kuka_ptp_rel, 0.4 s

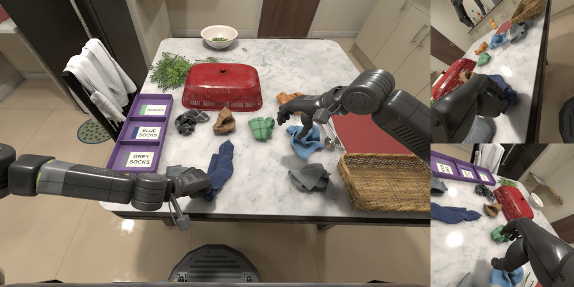R joints 52 60 -48 113 69 -66 11, 463 -232 207, 0 0 -100, 82 57 0, 57, tips 15 11 124, 21 82 125, 4 83 125, -13 83 122, -27 85 109. L joints 68 44 -110 127 13 -46 64, 316 44 52, 6 -8 -99, -64 76 -10, 0, tips 17 -46 122, 20 -60 126, 3 -57 125, -13 -51 122, -28 -54 109. Torso joints 321. Base. Head 0 52. Camera 77 -1 644, 60 0 -80, 0 -100 0

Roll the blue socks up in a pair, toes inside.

R: GRIP(56.1)
L: PTP_REL {A1 -5.22, A2 2.06, A3 0.33, A4 -0.28, A5 -7.36, A6 1.52, A7 1.35}
